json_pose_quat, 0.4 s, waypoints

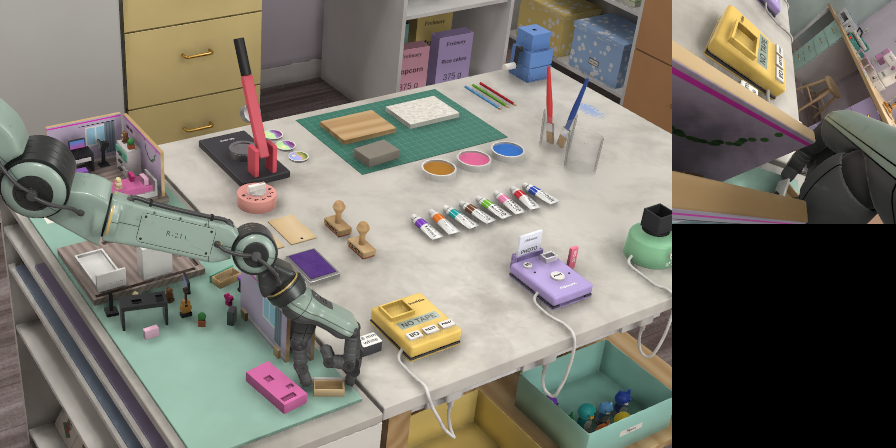R 748 -215 788, -5 -25 -97, 97 -24 1, 34, tips 19 20 149, 19 93 150, 8 53 90, -13 48 80. Camera 251 -1519 1951, 30 79 -53, 95 -32 5
{"arm": {"position": [0.748, -0.215, 0.788], "rotation": [0.085, 0.781, 0.611, -0.099], "gripper": 0.034, "thumb": [0.019, 0.020, 0.149], "index": [0.019, 0.093, 0.150], "middle": [0.008, 0.053, 0.090], "ring": [-0.013, 0.048, 0.080]}}

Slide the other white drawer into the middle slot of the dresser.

{"arm": {"position": [0.748, -0.215, 0.790], "gripper": 0.017, "thumb": [0.020, 0.029, 0.147], "index": [0.020, 0.085, 0.149], "middle": [0.008, 0.053, 0.084], "ring": [-0.013, 0.049, 0.074]}}
